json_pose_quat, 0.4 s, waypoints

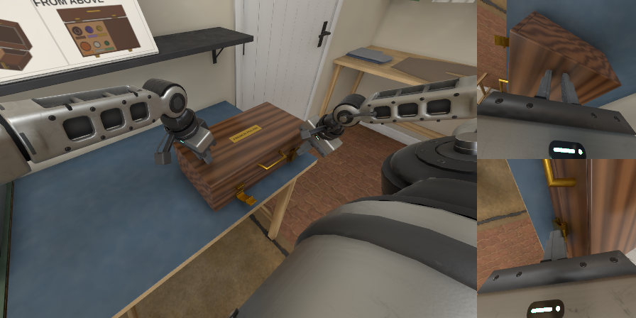R 315 -504 83, 41 -1 -91, 91 -1 41, 0. L 440 -214 142, 7 -30 -95, 97 23 0, 20. Base. Head -40 45. Camera 101 -51 498, 54 -46 -71, -64 -77 0
{"right": {"position": [0.315, -0.504, 0.083], "rotation": [0.152, 0.695, 0.688, 0.146], "gripper": 0.000}, "left": {"position": [0.440, -0.214, 0.142], "rotation": [0.124, 0.612, 0.775, -0.098], "gripper": 0.020}, "base": [0.000, 0.000, 0.000], "head": [-0.698, 0.786]}

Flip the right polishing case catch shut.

{"right": {"position": [0.322, -0.505, 0.083], "rotation": [0.152, 0.694, 0.688, 0.148]}, "left": {"position": [0.440, -0.216, 0.133], "rotation": [0.124, 0.614, 0.773, -0.099]}}
